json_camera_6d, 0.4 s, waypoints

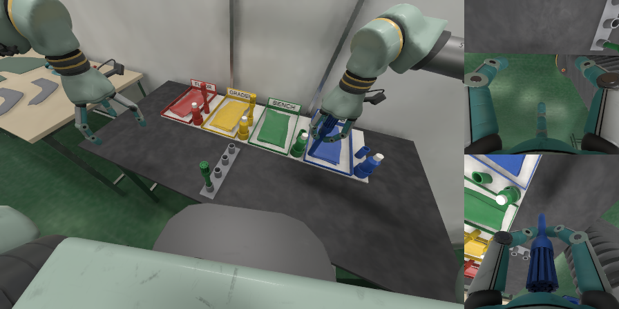R 268 -58 463, 0 61 79, -39 73 -56, 13, tips 0 -15 146, 14 8 146, -11 6 147. L -326 -87 440, 0 61 79, 99 -10 8, 117, tips 0 67 147, 58 -33 147, -58 -33 147. Base. Head 8 52. Camera 1385, 0 -61 -79
{"right": {"position": [0.268, -0.058, 0.463], "rotation": [0.921, 0.309, -0.236, -0.389, 0.728, -0.565], "gripper": 0.013, "thumb": [0.000, -0.015, 0.146], "index": [0.014, 0.008, 0.146], "middle": [-0.011, 0.006, 0.147]}, "left": {"position": [-0.326, -0.087, 0.440], "rotation": [-0.124, -0.788, 0.603, 0.992, -0.099, 0.076], "gripper": 0.117, "thumb": [0.000, 0.067, 0.147], "index": [0.058, -0.033, 0.147], "middle": [-0.058, -0.033, 0.147]}, "base": [0.000, 0.000, 0.000], "head": [0.141, 0.908]}

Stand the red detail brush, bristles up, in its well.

{"right": {"position": [0.424, -0.078, 0.513], "rotation": [0.921, 0.309, -0.235, -0.388, 0.728, -0.565], "gripper": 0.001, "thumb": [0.001, -0.006, 0.142], "index": [0.004, 0.001, 0.141], "middle": [-0.001, 0.000, 0.142]}, "left": {"position": [-0.325, -0.087, 0.440], "rotation": [-0.124, -0.788, 0.603, 0.992, -0.098, 0.076], "gripper": 0.118, "thumb": [0.000, 0.067, 0.147], "index": [0.058, -0.034, 0.147], "middle": [-0.058, -0.034, 0.147]}, "base": [0.000, 0.000, 0.001], "head": [0.140, 0.908]}
